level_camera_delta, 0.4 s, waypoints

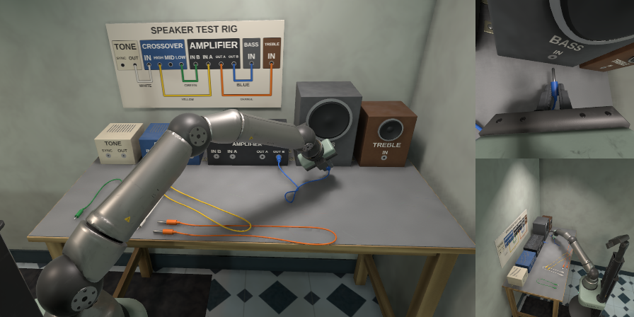R 289 583 958, 51 71 48, 82 -56 -4, 14. Base. Camera 1431, -1 49 87, 100 3 0

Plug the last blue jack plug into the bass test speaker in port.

R501502511500501499486 B500500500
